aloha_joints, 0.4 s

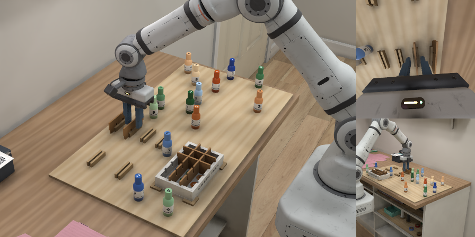R joints -15 38 90 1 53 -77, 630 158 46, -1 1 -100, 100 4 -1, 26. Torso joints 405. Camera -103 1093 894, 43 -69 -58, -84 -55 3
[-0.268, 0.667, 1.563, 0.010, 0.918, -1.349, 0.24, 0.405]

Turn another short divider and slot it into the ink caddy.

[-0.268, 0.667, 1.562, 0.010, 0.919, -1.347, 0.00, 0.405]
